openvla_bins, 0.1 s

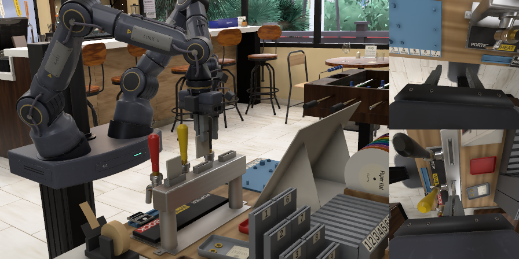R 18 20 1224, 4 97 26, 77 13 -62, 4. L 43 27 1502, 5 97 25, -64 22 -74, 60. Base. Camera 579, -4 -97 -25

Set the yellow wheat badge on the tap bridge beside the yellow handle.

127 129 128 128 127 128 0 128 128 128 128 128 128 139 128 128 128
